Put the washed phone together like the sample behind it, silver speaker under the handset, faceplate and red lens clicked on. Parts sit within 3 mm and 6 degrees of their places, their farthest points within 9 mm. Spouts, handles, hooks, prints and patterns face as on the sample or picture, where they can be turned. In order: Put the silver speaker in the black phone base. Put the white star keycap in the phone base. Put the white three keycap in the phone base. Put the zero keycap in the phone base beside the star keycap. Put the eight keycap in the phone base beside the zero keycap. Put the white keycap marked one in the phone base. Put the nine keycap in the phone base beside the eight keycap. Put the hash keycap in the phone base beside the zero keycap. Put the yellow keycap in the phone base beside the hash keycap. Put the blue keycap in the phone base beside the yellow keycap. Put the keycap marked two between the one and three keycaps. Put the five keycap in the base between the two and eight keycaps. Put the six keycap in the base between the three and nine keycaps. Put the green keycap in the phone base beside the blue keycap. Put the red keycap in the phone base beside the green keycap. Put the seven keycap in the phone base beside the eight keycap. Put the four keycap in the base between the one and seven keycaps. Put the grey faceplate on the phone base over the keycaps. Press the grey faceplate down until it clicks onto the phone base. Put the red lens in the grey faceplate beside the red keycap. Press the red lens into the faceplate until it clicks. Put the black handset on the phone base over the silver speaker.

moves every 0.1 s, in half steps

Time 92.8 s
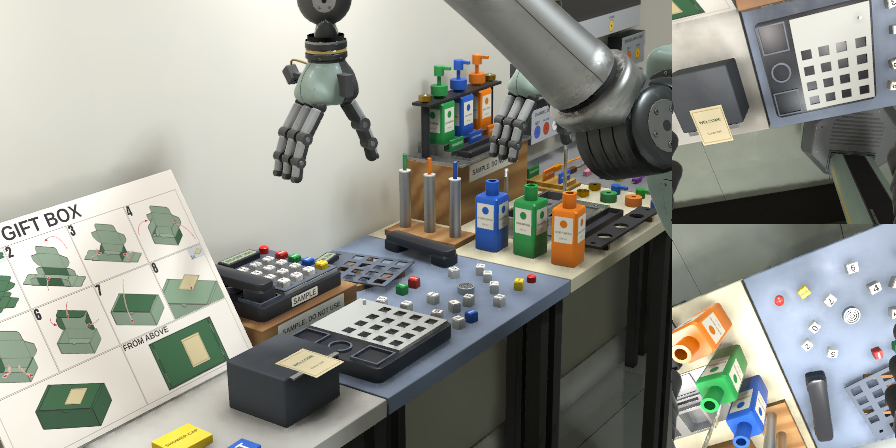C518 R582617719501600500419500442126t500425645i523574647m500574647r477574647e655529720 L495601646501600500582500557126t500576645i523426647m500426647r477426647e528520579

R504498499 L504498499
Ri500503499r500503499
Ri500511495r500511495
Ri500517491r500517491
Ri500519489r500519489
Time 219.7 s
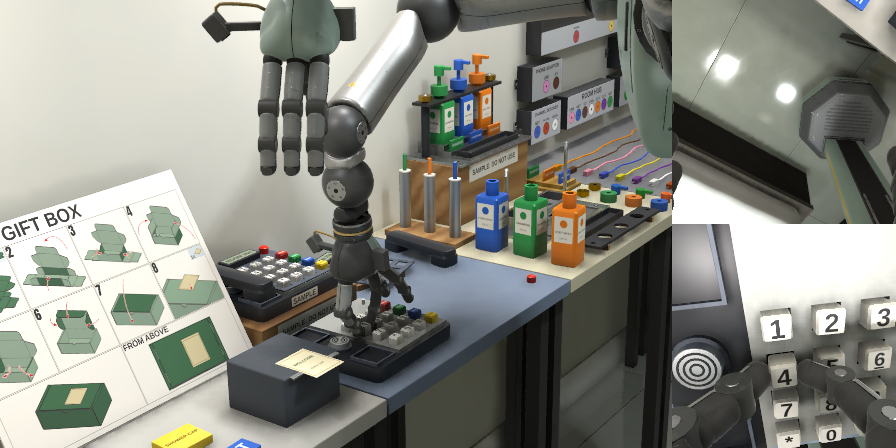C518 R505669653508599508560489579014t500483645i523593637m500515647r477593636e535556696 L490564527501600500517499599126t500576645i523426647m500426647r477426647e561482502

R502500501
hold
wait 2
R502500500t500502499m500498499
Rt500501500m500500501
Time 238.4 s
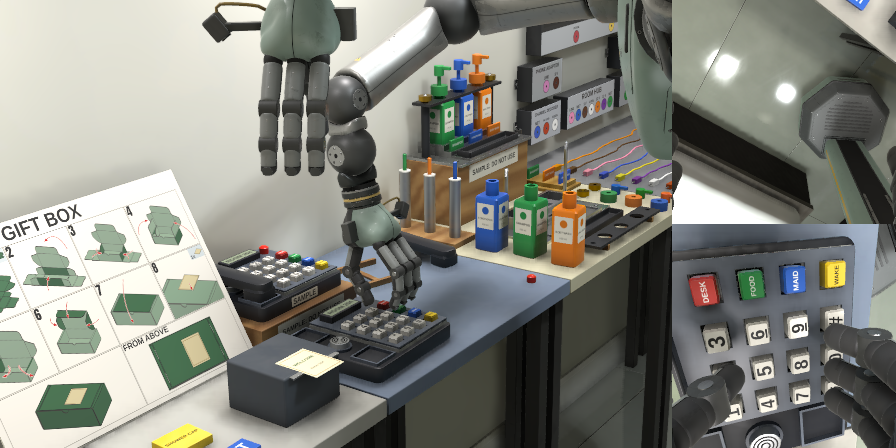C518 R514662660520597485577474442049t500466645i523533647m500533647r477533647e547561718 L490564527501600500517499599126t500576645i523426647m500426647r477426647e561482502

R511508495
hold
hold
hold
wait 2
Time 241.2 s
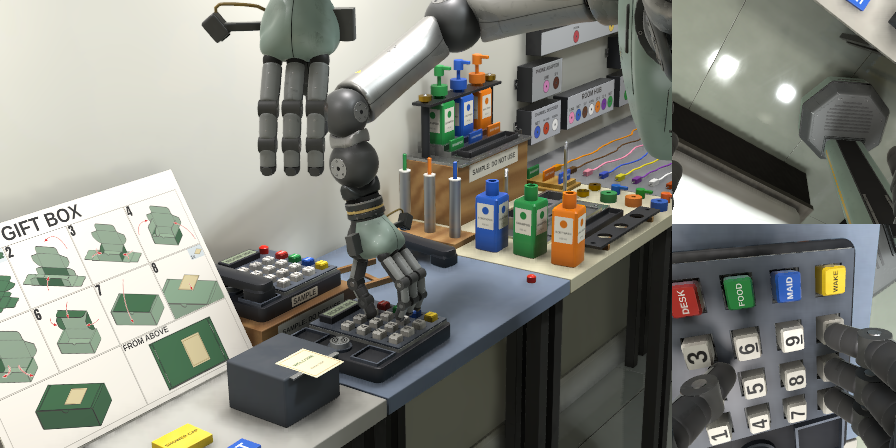C518 R516666660521596484577474442055t500460647i523533647m500533647r477533647e547563717 L490564527501600500517500599126t500576645i523426647m500426647r477426647e561483502

R497474505500500500500t500496499
R492478510501500504500t500492497i500498500m500498500r500498500
R476486520507500511500t500500497i500495500m500495500r500495500
R460492532510500516500t500505498
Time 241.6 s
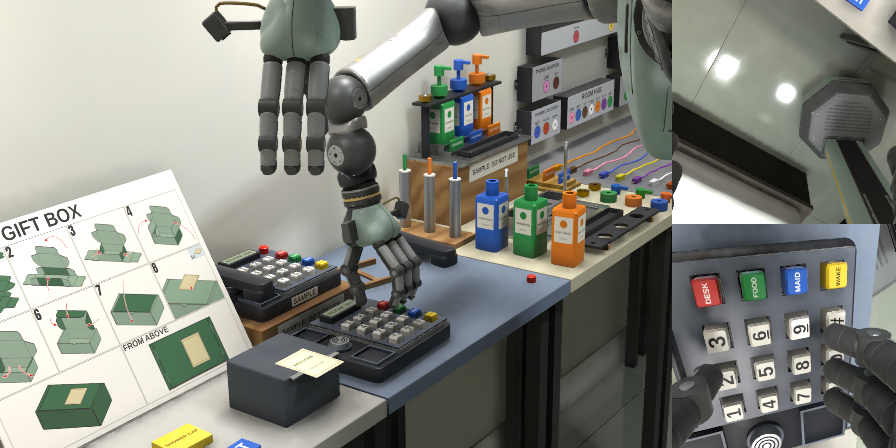C518 R514662661519597485578475442063t500451646i523532647m500532647r477532647e548560718 L490564527501600500517500599126t500576645i523426647m500426647r477426647e561482502

R454496538510500518500t500511499i500495500m500495500r500494500
R454502538512500518500t500512500i500495500m500495500r500494500
R457510535512500516500t500512500i500495500m500495500
R462516530510500514500t500512500e494498491
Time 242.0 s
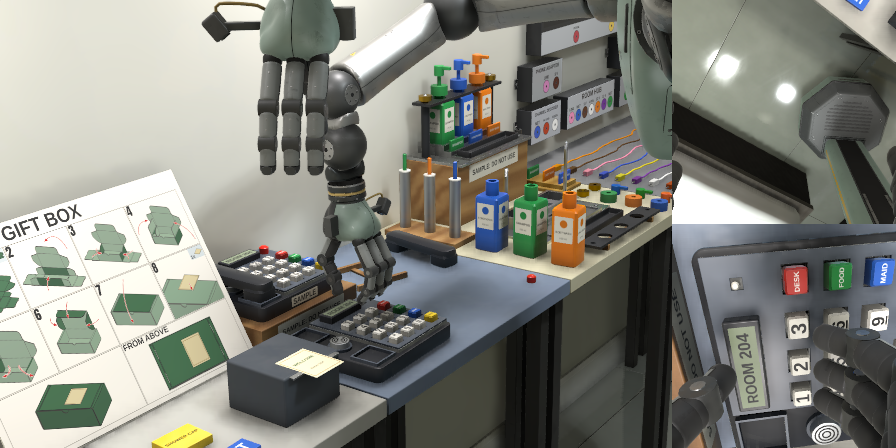C518 R502662670506600494580492440046t500462645i523526647m500526647r477525647e547559718 L490564527501600500517500599126t500576645i523426647m500426647r477426647e561482502

R478518520507502511500t500512500e494500491
R490516509t500502500i500498500m500498500r500498500
R499516504500500502500t500500499
R502516501t500503500i500501500m500500501r500500499
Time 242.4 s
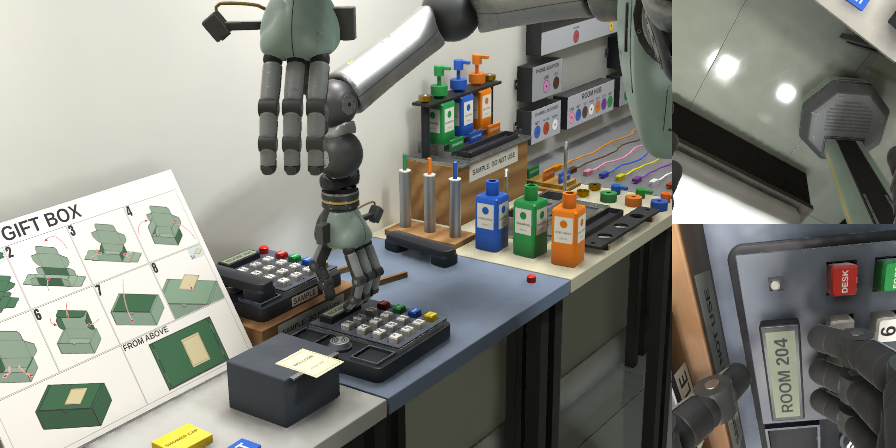C518 R498666673501600497580498440035t500470645i523523647m500523646r477523647e546559717 L490564527501600500517500599126t500576645i523426647m500426647r477426647e561482502

R502512500t500503500i500499500m500499500r500500499
R502510500t500503500r500499500
R502506501t500502500i500496500m500496500r500497501
R502504501t500505500i500495500m500495500r500496501
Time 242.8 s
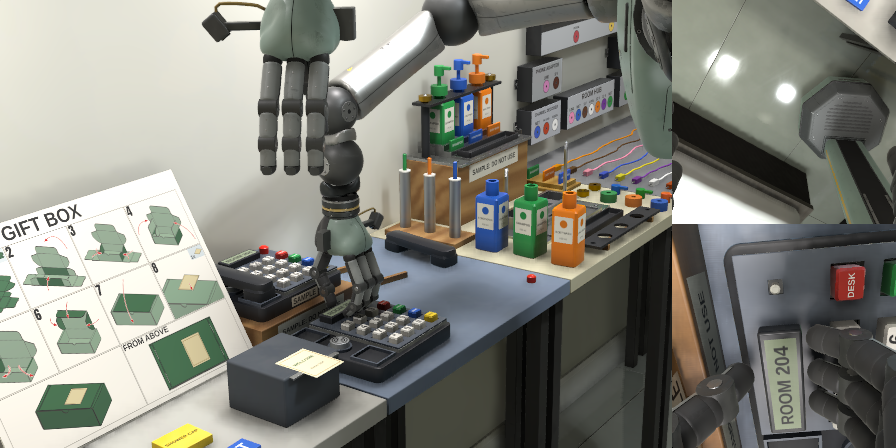C518 R498669673501600497580498440032t500472645i523522647m500522647r477522647e546561717 L490564527501600500517500599126t500576645i523426647m500426647r477426647e561482502

Rt500505500i500495500m500495500r500495500
Rt500505500i500495500m500498500r500494500
Rt500505500i500501500m500500499r500499500
Rt500505500i500501500
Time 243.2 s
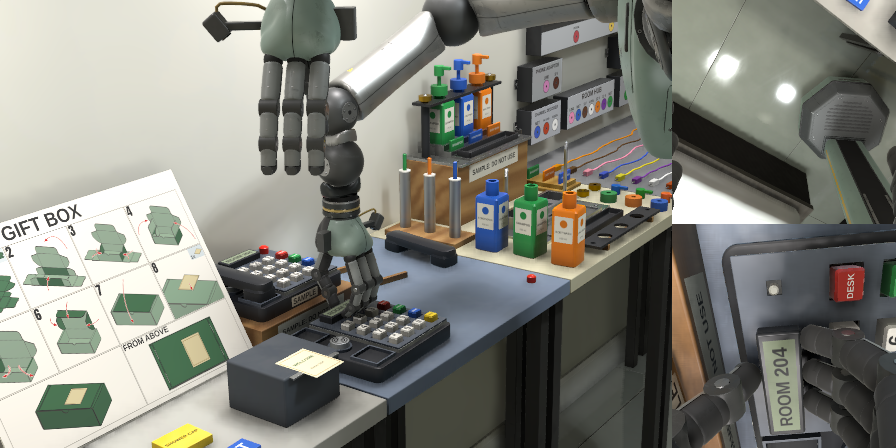C518 R498669673501600497580498440025t500476645i523519647m500519647r477519647e546561717 L490564527501600500517500599126t500576645i523426647m500426647r477426647e561482502

Rt500502499i500498499m500498499r500497499
Ri500496499
R502496500m500497500
R502494500
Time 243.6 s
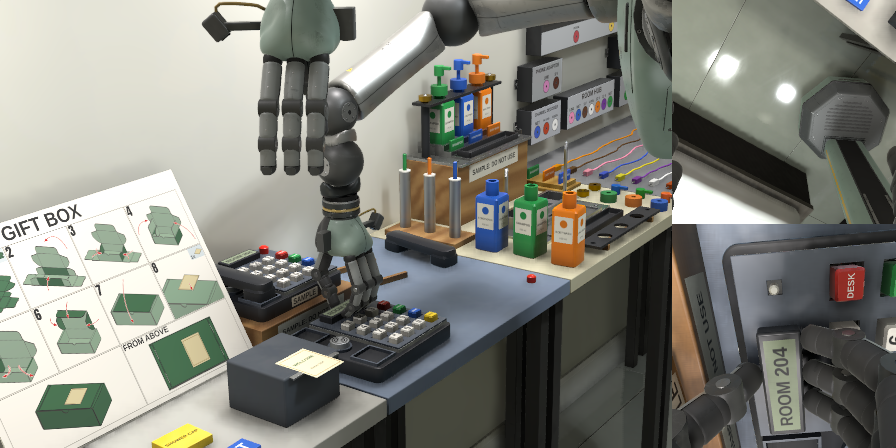C518 R498669673501600497580498440024t500477645i523519647m500519647r477519647e546561717 L490564527501600500517500599126t500576645i523426647m500426647r477426647e561482502

R502492501
R500492502
R500494502
hold
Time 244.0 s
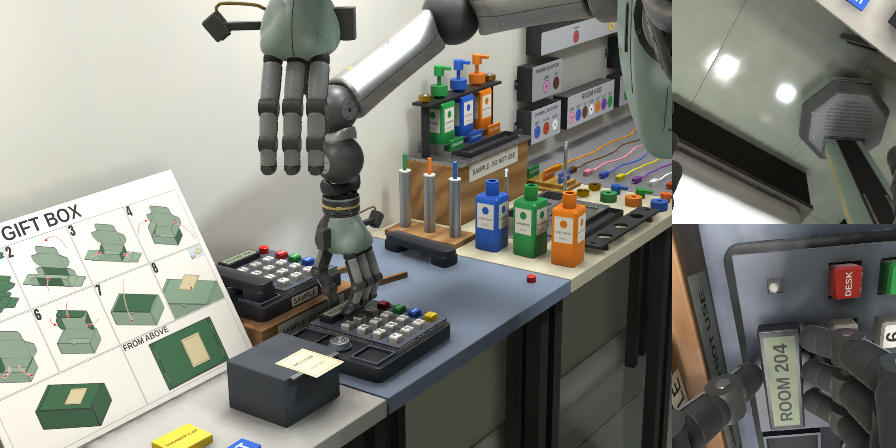C518 R498668673501600497580498440023t500478644i523518647m500519647r477518647e546560717 L490564527501600500517500599126t500576645i523426647m500426647r477426647e561482502

Ri500498500
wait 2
R502498501t500499500i500500499m500500499r500500499
Rt500498501i500503500m500503500r500503500
Rt500497501i500505500m500505500r500505500
R505496503r500505500
R514484507500494502500t500498500i500503500
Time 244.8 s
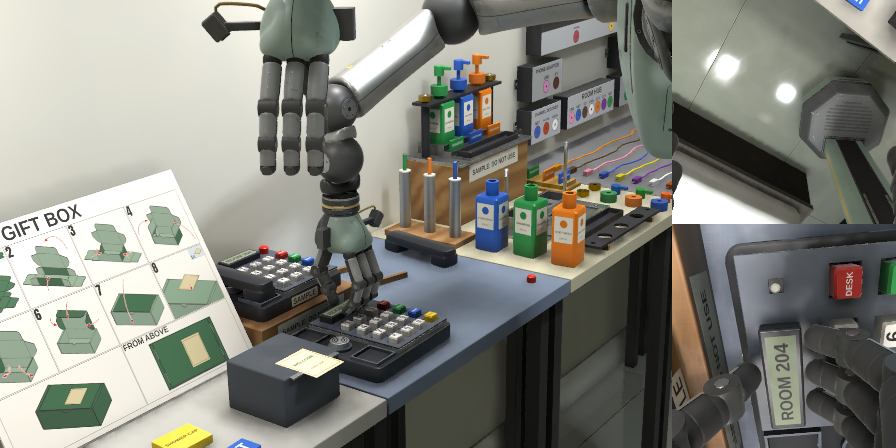C518 R498667673501600497580498440028t500476645i523522647m500522647r477522647e547560717 L490564527501600500517500599126t500576645i523426647m500426647r477426647e561482502

R528474516500486502500t500501500i500499500m500499500r500499500
R562474535500470500500t500503499i500497499
R591482554500456500500t500502500i500498500
R608490565500448500500t500502500
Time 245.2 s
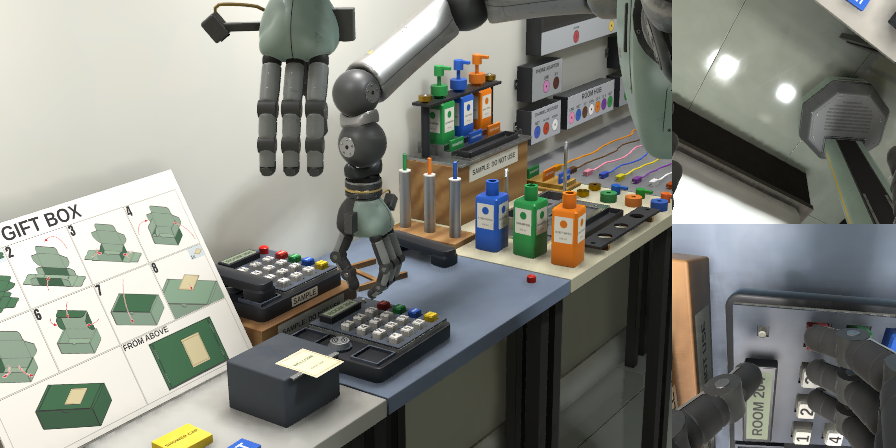C518 R507663678500600498589499454027t500477645i523521647m500522647r477521647e555556729 L490564527501600500517499599126t500576645i523426647m500426647r477426647e561482502

R610496562502448500500m500499500
R608502563502448500500
R605504561500448500500
R607506561500448500500e589486553
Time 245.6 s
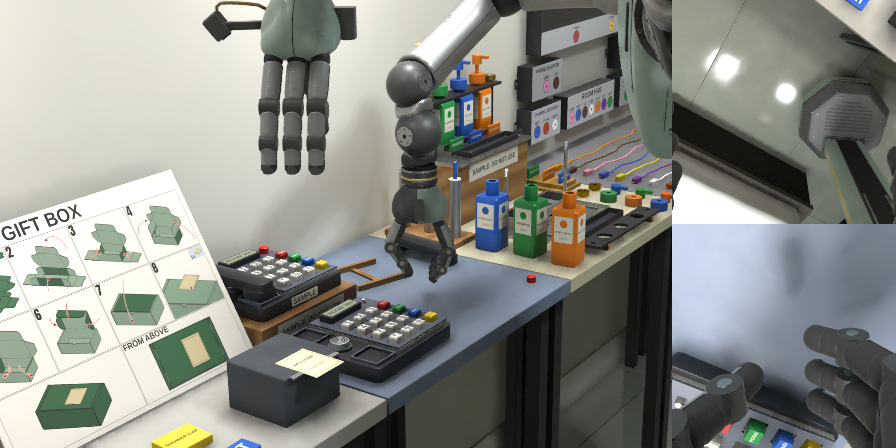C518 R533663694501600499600499496025t500478645i523521647m500521647r477521647e573553743 L490564527501600500517500599126t500576645i523426647m500426647r477426647e561482502

R607508561502448500500
R608510563502446500500
R605512561500448500500
R608516563500448500500
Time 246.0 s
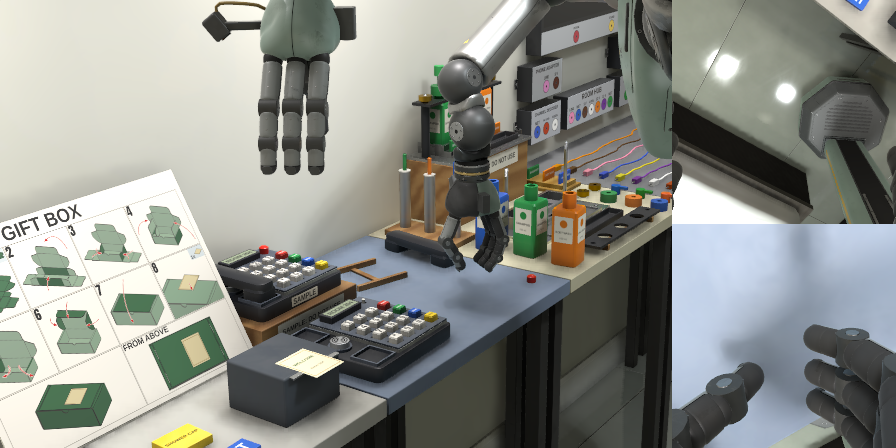C518 R556665707501600499594499535025t500478645i523521647m500521647r477521647e597551753 L490564527501600500517500599126t500576645i523426647m500426647r477426647e561482502

R605518559500448502500
R602520558500450502500
R590522550502456500500
R567522538502466500500
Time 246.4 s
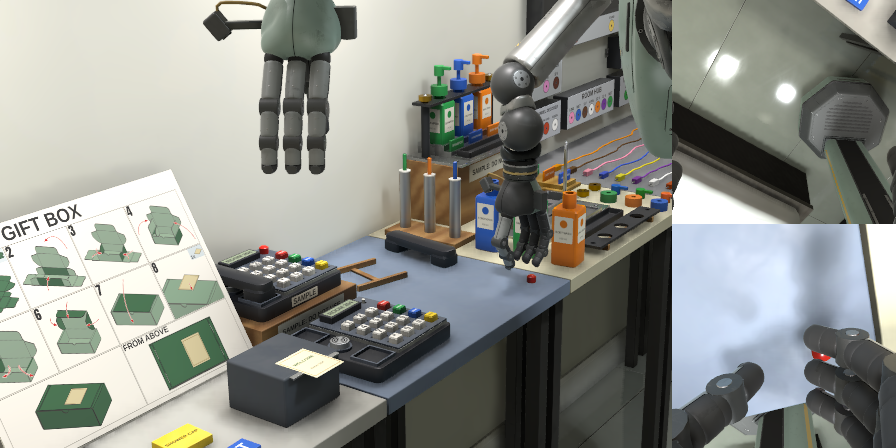C518 R575669718500600500577500563025t500478645i523521647m500521647r477521647e623549756 L490564527501600500517500599126t500576645i523426647m500426647r477426647e561482502

R534516521500480502500
R516510508
R504502501500498500500
hold
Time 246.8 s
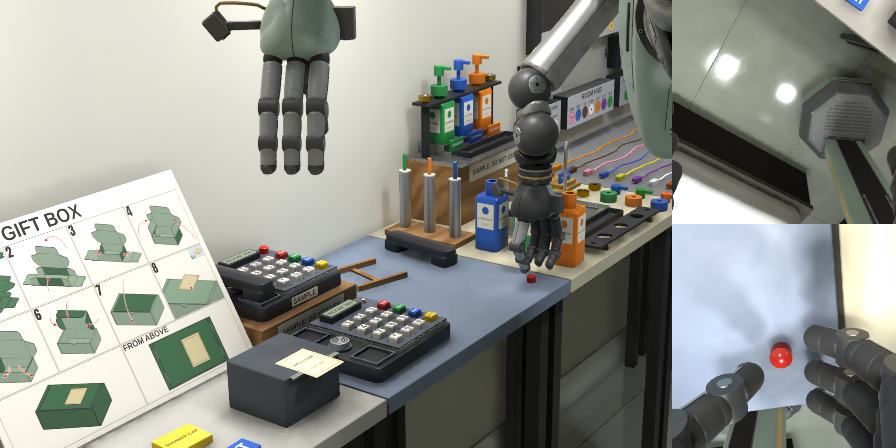C518 R582672722500600500569500573025t500478645i523521647m500521647r477521647e627549755 L490564527501600500517500599126t500576645i523426647m500426647r477426647e561482502

hold
hold
hold
R501500498
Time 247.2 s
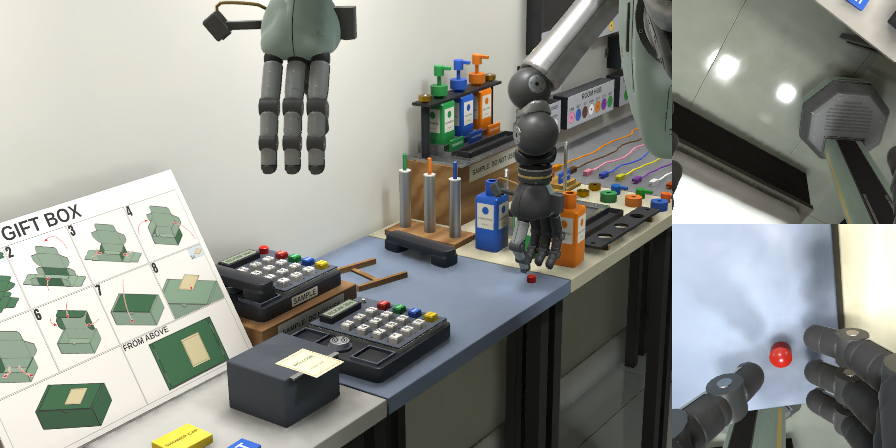C518 R582672722500600500569500573025t500478645i523521647m500521647r477521647e627549755 L490564527501600500517500599126t500576645i523426647m500426647r477426647e561482502

hold
R501498498
R501498498
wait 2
R502510500
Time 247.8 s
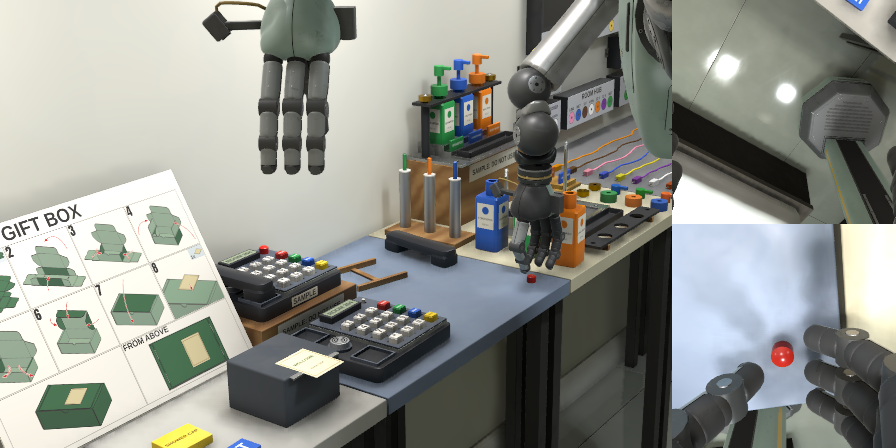C518 R582672722500600500569500573025t500478645i523521647m500521647r477521647e627549755 L490564527501600500517500599126t500576645i523426647m500426647r477426647e561482502

R500522498
R500522498
R500516498t500502500i500498500m500498500r500498500
R502510500t500505500i500494500m500495500r500494500
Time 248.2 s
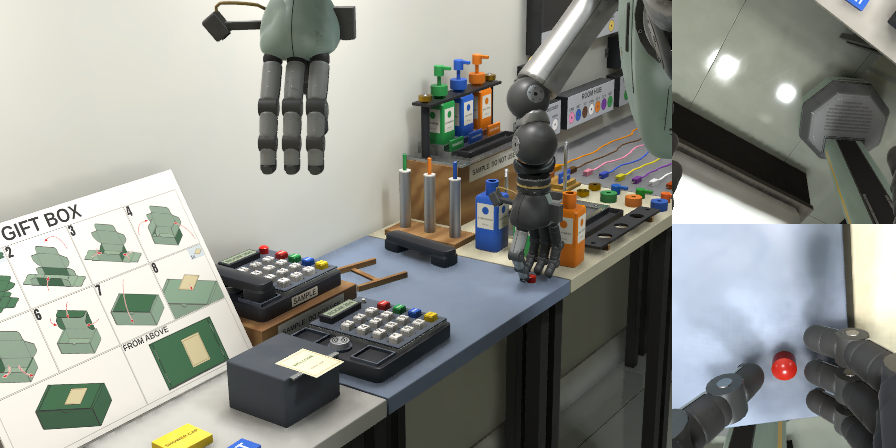C518 R582677722500600500569500573024t500478645i523521647m500520647r477521647e623550756 L490564527501600500517500599126t500576645i523426647m500426647r477426647e561482502

R504506499t500505500
Rt500505500i500494500m500495500r500494500
Rt500502500i500498500m500498500r500498500
Rt500504499i500498499m500498499r500498499
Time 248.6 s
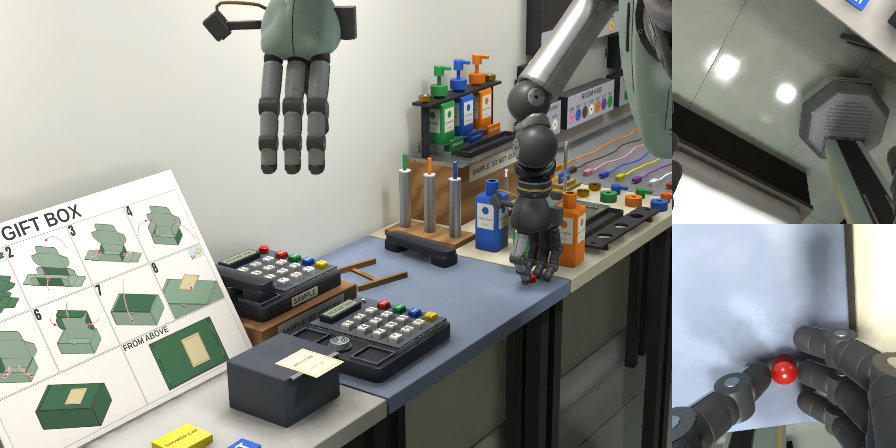C518 R582678722500600500569500573015t500483645i523515647m500516647r477514647e623551756 L490564527501600500517500599126t500576645i523426647m500426647r477426647e561482502

hold
Ri500498499m500498499r500498499
R500494500
R498478499500498500500m500497500
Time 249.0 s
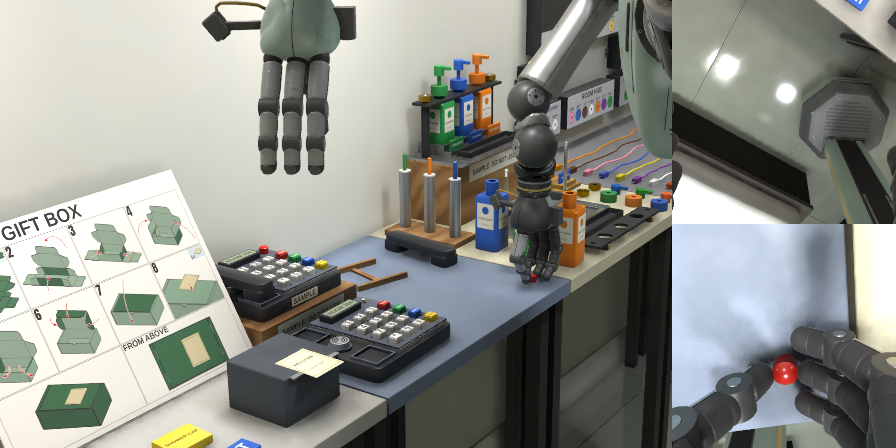C518 R582677722500600500569500573014t500484645i523513646m500516646r477513646e623550756 L490564527501600500517500599126t500576645i523426647m500426647r477426647e561482502

R490458492500494500500
R457442475500482500500
R420438458500468500500
R397450447502460500500
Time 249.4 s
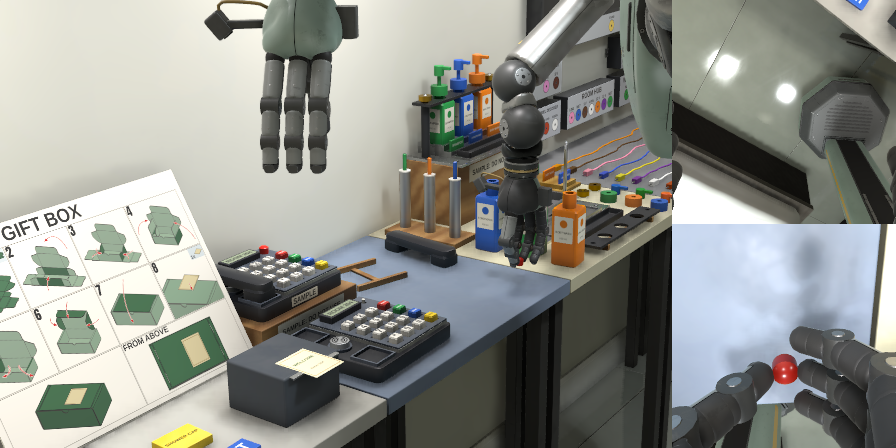C518 R576668719499600499561501579014t500484645i523513646m500516647r477513646e619550756 L491564527501600500517500599126t500576645i523426647m500426647r477426647e561482502

R385466441501456498500
R385478441500456498500
R387482441500454500500
R389486440500454500500
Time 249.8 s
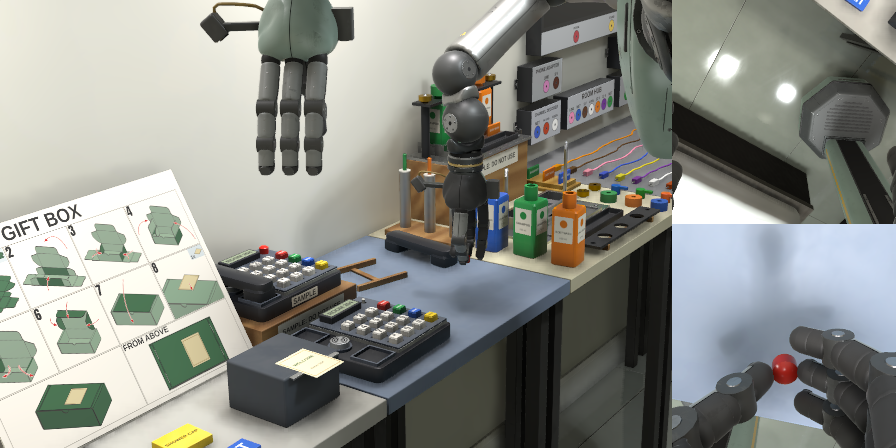C518 R547661705500600500528500596014t500484645i523513646m500516647r477513646e590551752 L490564527501600500517500599126t500576645i523426647m500426647r477426647e561482502

R389490438500454500500
R387492441500454502500
R385494441500454502500
R390500444500458500500
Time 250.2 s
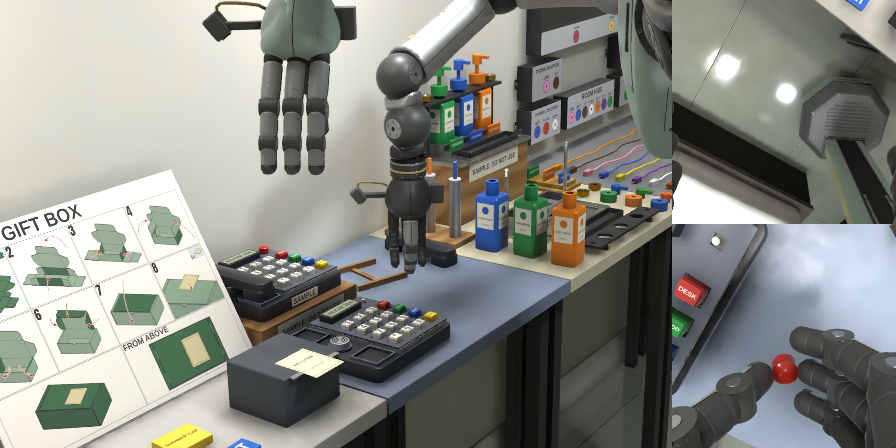C518 R522659692500600500493500600014t500484645i523513646m500516647r477513646e566552739 L490564527501600500517500599126t500576645i523426647m500426647r477426647e561482502

R403504449498462500500
R431506463499472502500
R460506479500482502500
R486504493
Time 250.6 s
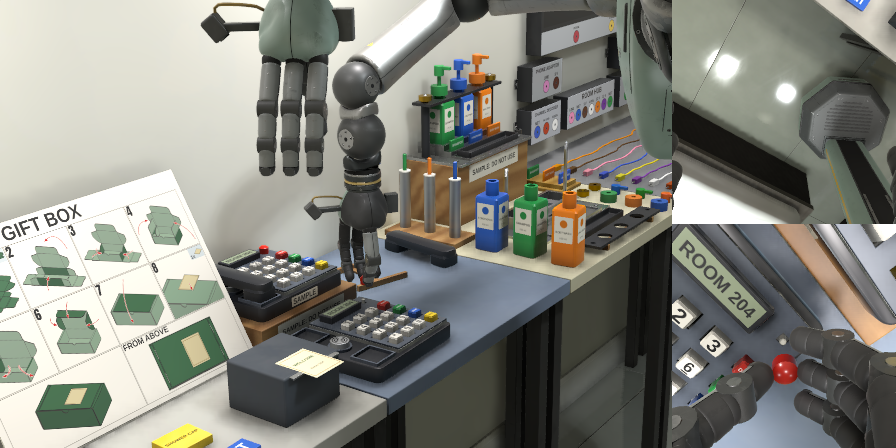C518 R506661683500600500471500596014t500484645i523513646m500516647r477513646e553553727 L490564527501600500517500599126t500576645i523426647m500426647r477426647e561482502

hold
hold
hold
hold
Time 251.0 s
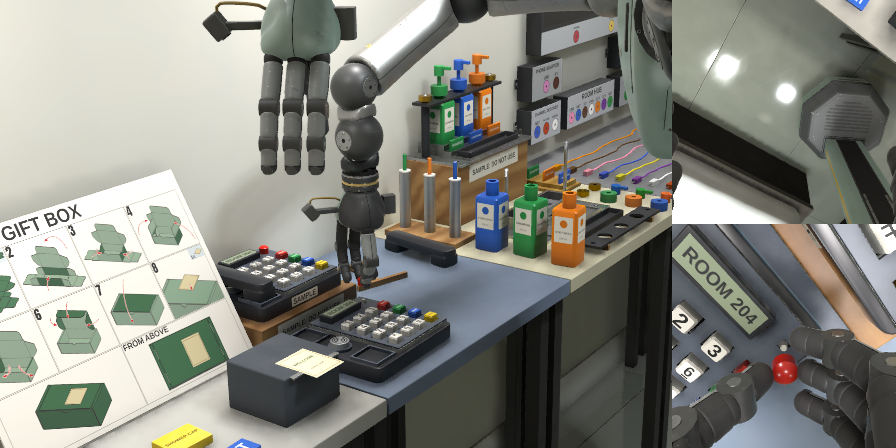C518 R506661683500600500471500596014t500484645i523513646m500516647r477513646e553553727 L490564527501600500517500599126t500576645i523426647m500426647r477426647e561482502

Rm500496498
hold
hold
hold
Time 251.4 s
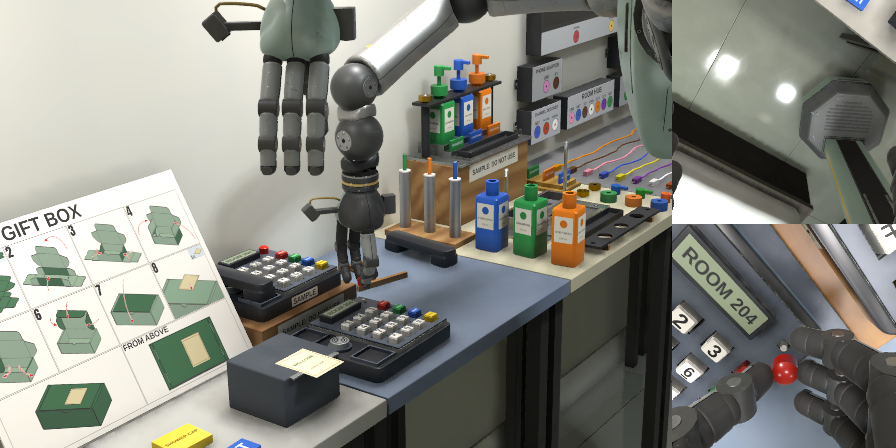C518 R506661683500600500471500596013t500484645i523513646m500515646r477513646e553553727 L490564527501600500517500599126t500576645i523426647m500426647r477426647e561482502

R502510501
R502520500
R502522500
R502518500
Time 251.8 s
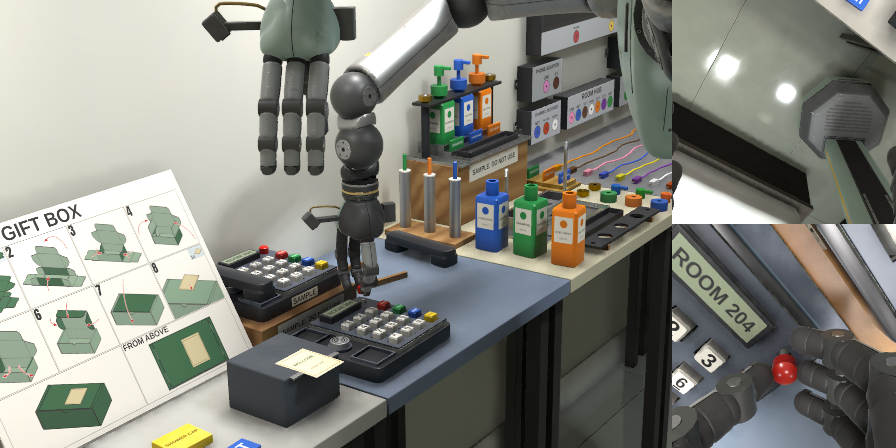C518 R506665683500600500471500596013t500484645i523513646m500515646r477513646e552555726 L490564527501600500517500599126t500576645i523426647m500426647r477426647e561482502

R502514501
R502510501
R502508500
R502508500
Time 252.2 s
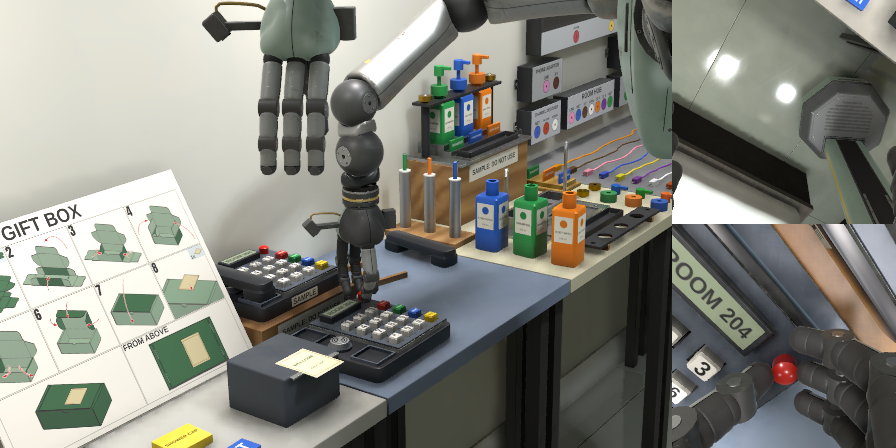C518 R506668683500600500471500596013t500484645i523513646m500515646r477513646e552557725 L490564527501600500517500599126t500576645i523426647m500426647r477426647e561482502

R502506500
R502504500
hold
hold
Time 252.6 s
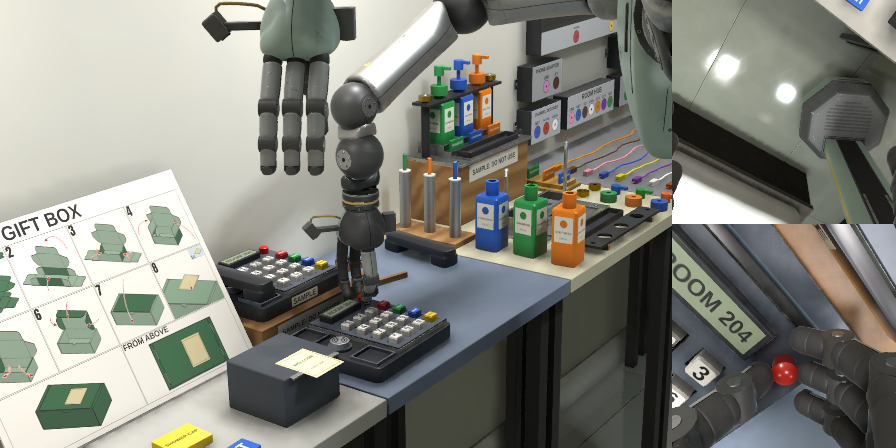C518 R506669683500600500471500596013t500484645i523513646m500515646r477513646e552557725 L490564527501600500517500599126t500576645i523426647m500426647r477426647e561482502

hold
R502498501t500501500m500498500
R502496501t500501500m500499500
Rt500499500i500501500m500501500r500501500
hold
Rt500498500i500502500m500501500r500502500
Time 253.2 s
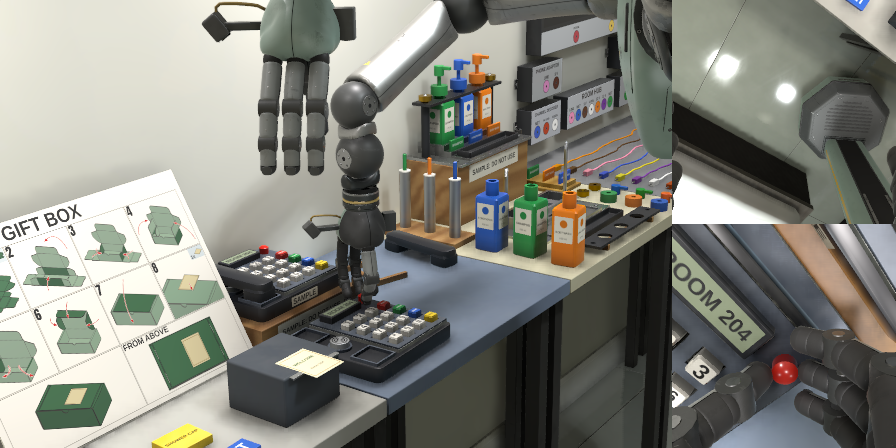C518 R506669683500600500471500596015t500483645i523513646m500517647r477513646e552557725 L490564527501600500517500599126t500576645i523426647m500426647r477426647e561482502

Ri500502500m500502500r500502500
R502488501t500497500i500503500m500503500r500503500
R501476504504500501500t500499500m500501500
R497470515515500505500t500497500i500504501m500502500r500504501
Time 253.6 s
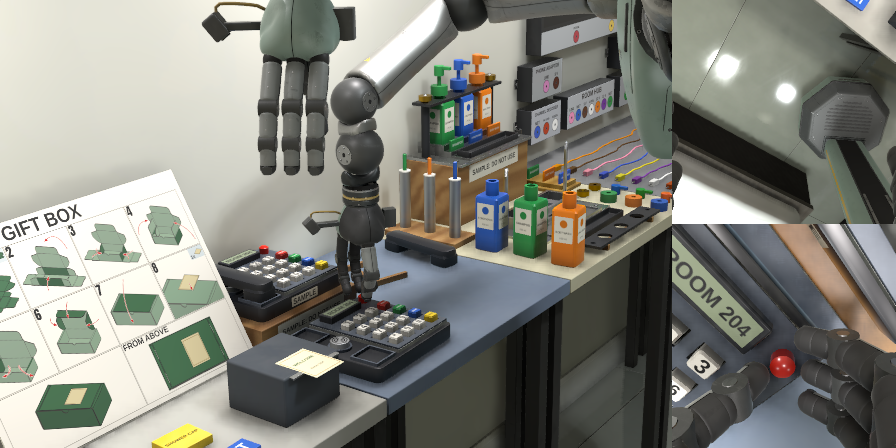C518 R506666683500600501471499596020t500481645i523516646m500519647r477516646e552556726 L490564527501600500517500599126t500576645i523426647m500426647r477426647e561482502

R495470524525500508500m500501500
R497484521522500507500
R497500513514500505500r500502500
R499510506i500501500
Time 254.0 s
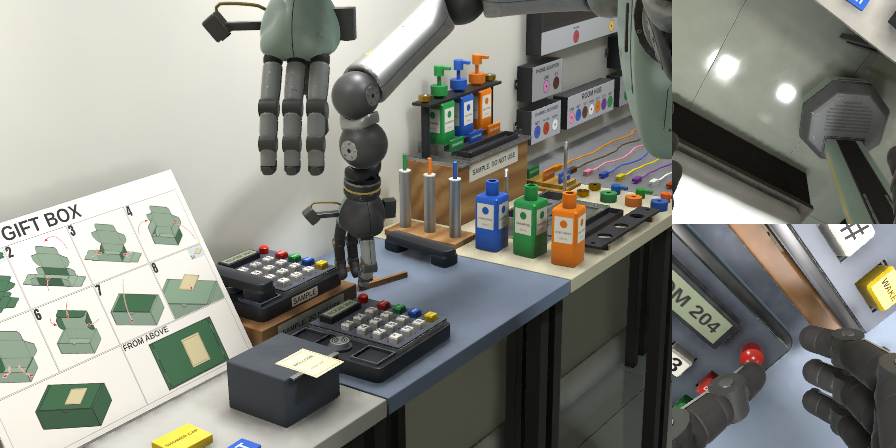C518 R504663688495599516471483594022t500479645i523518647m500519647r477518647e550553723 L490564527501600500517500599126t500576645i523426647m500426647r477426647e561482502

R502512501
R504514501
R502514501
R503516503502500500500
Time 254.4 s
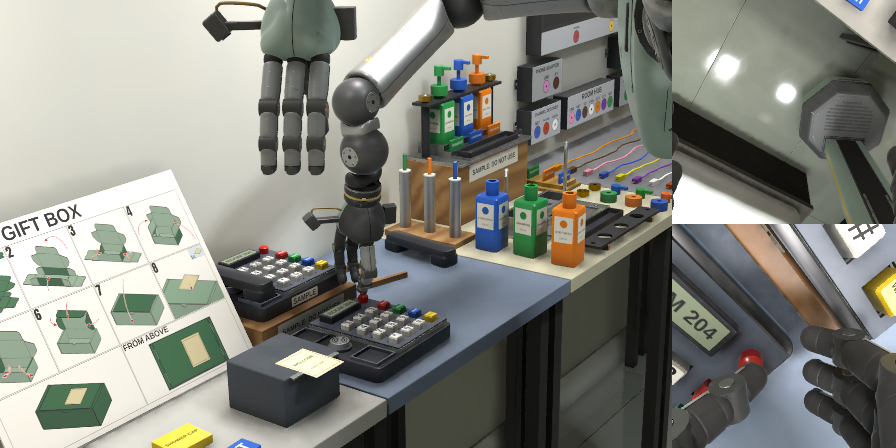C518 R504665688495599516471483594021t500481644i523519647m500519647r477519647e549555723 L490564527501600500517500599126t500576645i523426647m500426647r477426647e561482502

R501524504t500498501
R501528506
R502532508t500494503
R500534510t500492504
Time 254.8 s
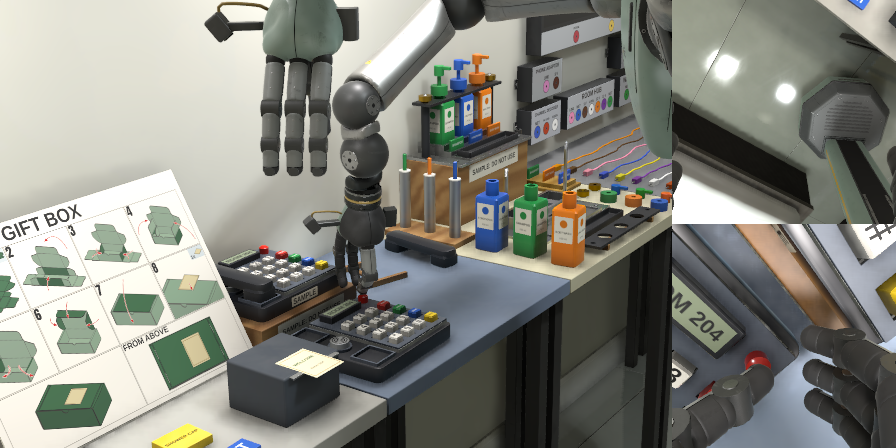C518 R504666687495599516471483594017t500485642i523519647m500519647r477519647e549556722 L491564526501600501517499599126t500576645i523426647m500426647r477426647e561482502

R501532512t500490505
Rt500488506
Rt500486507
R499520515t500484508
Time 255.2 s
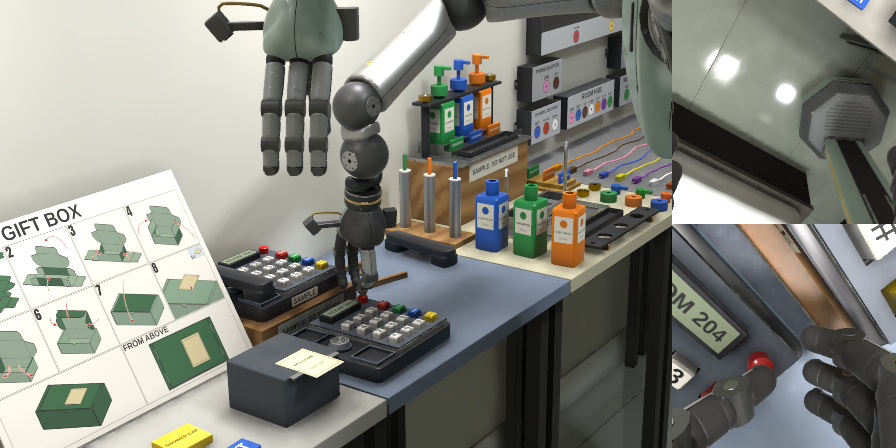C518 R504666686495599515470484594016t500486641i523519647m500519647r477519647e549556722 L491564526501600500517499599126t500576645i523426647m500426647r477426647e561482503

R501508514t500483508
R500500510t500483507
R503494505t500484506
R504490501498500500500
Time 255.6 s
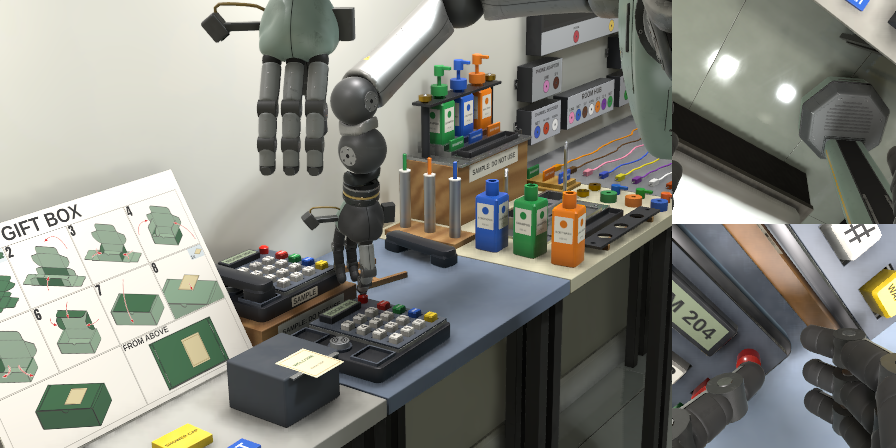C518 R504664688495599516471483594024t500477646i523519647m500519647r477519647e549554723 L490564527501600500517500599126t500576645i523426647m500426647r477426647e561482503

R506488492494500499500t500489503
R510500481485500495500t500495501
R510514475475500492500t500507497
R508520482480500494500t500510496
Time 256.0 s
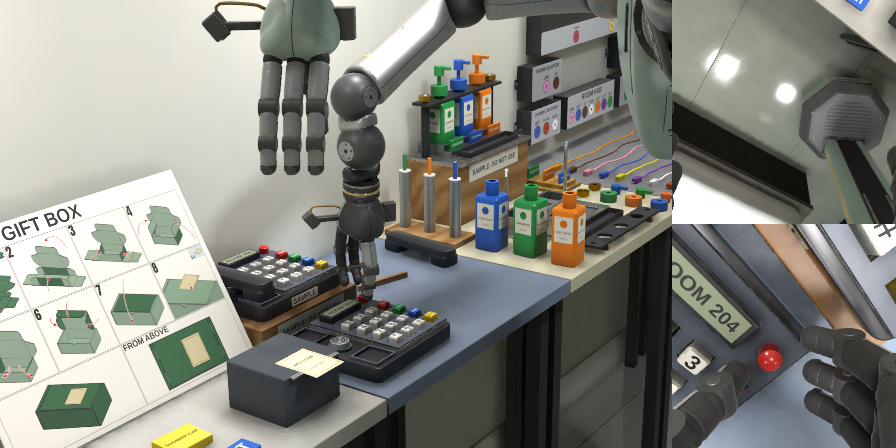C518 R505665684499600505470495595033t500469649i523519647m500519647r477519647e551555725 L490564527501600500517499599126t500576645i523426647m500426647r477426647e561482502

R504518493491500498500t500510496
R501514498
R502510500t500505499i500498500m500498500r500498500
R502506500t500506500i500495500m500495500r500495500
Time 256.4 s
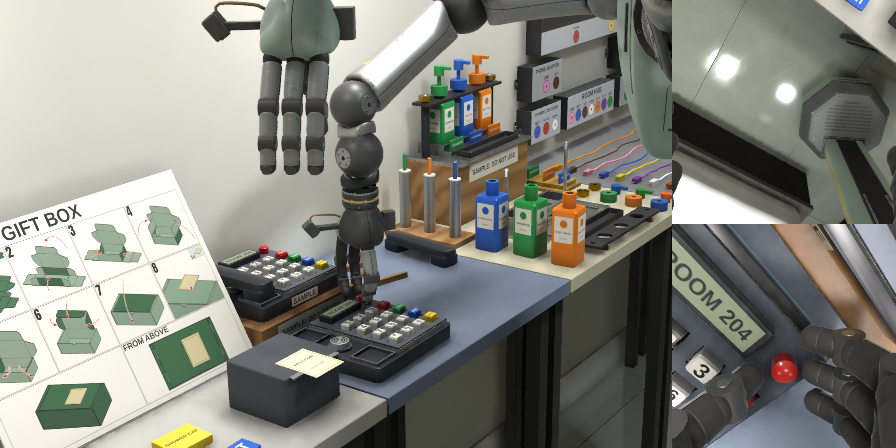C518 R506668683500600501470499596023t500478645i523519647m500519647r477519647e552557725 L490564527501600500517500599126t500576645i523426647m500426647r477426647e561482502

Ri500495500m500495500
R502500501t500506500i500495500m500495500r500495500
Rt500503499i500498500m500498500r500499500
hold
